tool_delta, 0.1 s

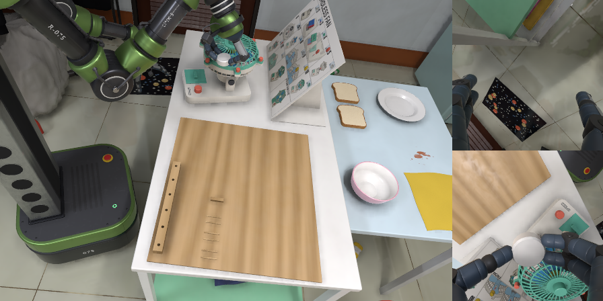R 58 559 753, 4 100 6, -82 0 58, 31, tips 0 -24 128, 12 24 130, -12 25 130. L -227 1023 1181, 32 92 22, -76 39 -52, 126, tips 0 75 145, 12 -74 147, -12 -74 147. Base. Camera 1578, 9 79 61, 99 -11 0

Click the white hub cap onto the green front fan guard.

R438527488497503484485t500510496i500491496m500490496 L500500500i500500500m500500500 B500500500
